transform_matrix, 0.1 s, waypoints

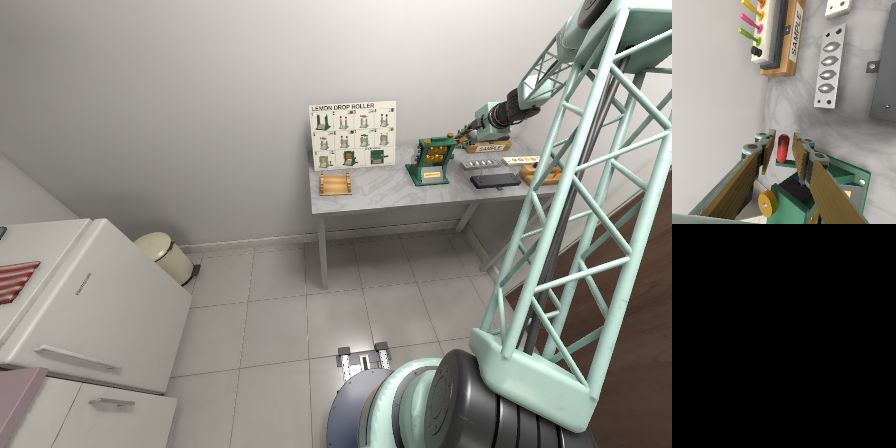R 994 -499 154, 64 0 -77, -77 0 -64, 34. Base. Camera 57 201 741, 64 -8 -76, -12 -99 0
matrix: 0.002 -0.765 0.644 0.994 -1.000 0.001 0.005 -0.499 -0.004 -0.644 -0.765 0.154; gripper: 0.034
base: 0.000 0.000 0.000

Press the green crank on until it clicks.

matrix: 0.004 -0.761 0.649 0.993 -1.000 -0.001 0.005 -0.500 -0.003 -0.649 -0.761 0.155; gripper: 0.018
base: 0.000 0.000 0.001
